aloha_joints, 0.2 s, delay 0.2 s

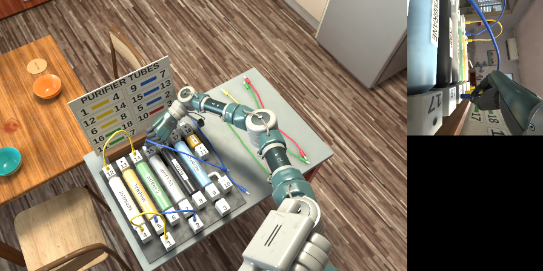R joints 66 51 -83 45 -17 73 26, 646 -290 890, 63 46 -63, -35 89 30, 0, tips 14 43 124, 16 57 127, 7 45 63, -10 43 56, -22 42 51. Torso joints 689. Base. Camera 132 190 2092, 25 -43 -87, -87 -49 -1
[1.153, 0.891, -1.454, 0.794, -0.290, 1.277, 0.448, 0.00, 0.014, 0.043, 0.124, 0.016, 0.057, 0.127, 0.007, 0.045, 0.063, -0.010, 0.043, 0.056, -0.022, 0.042, 0.051, 0.689, 0.000, 0.000, 0.000]

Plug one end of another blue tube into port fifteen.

[1.159, 0.903, -1.456, 0.818, -0.295, 1.265, 0.459, 0.01, 0.021, 0.082, 0.100, 0.027, 0.010, 0.098, 0.007, 0.044, 0.063, -0.011, 0.042, 0.056, -0.022, 0.042, 0.051, 0.689, 0.000, 0.000, 0.000]
